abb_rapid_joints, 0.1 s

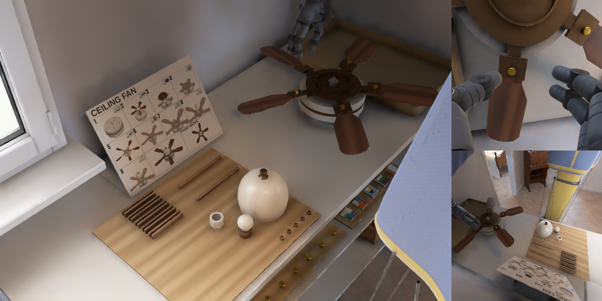R joints 89 23 -125 38 -65 39 9, 1001 -373 1000, -9 20 -98, -20 95 22, 70, tips 0 -47 175, 15 45 176, -15 45 176. Torso joints 916. Base. Camera -250 747 1996, 64 -39 -66, -55 -84 -3
MoveAbsJ [89.0,22.5,-125.4,38.0,-65.3,39.2,9.4], vmax, fine, tool0;
g_MoveTo 69.6;
Set_thumb [0.0,-47.3,175.3];
Set_index [15.2,44.7,176.3];
Set_middle [-15.2,45.1,176.4];
Set_torso [916.4];
Set_base [0.0,0.0,0.0];

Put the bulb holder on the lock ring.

MoveAbsJ [89.0,22.6,-125.3,38.1,-65.3,39.2,9.4], vmax, fine, tool0;
g_MoveTo 77.8;
Set_thumb [0.0,-53.3,177.3];
Set_index [15.2,51.7,178.3];
Set_middle [-15.2,52.0,178.4];
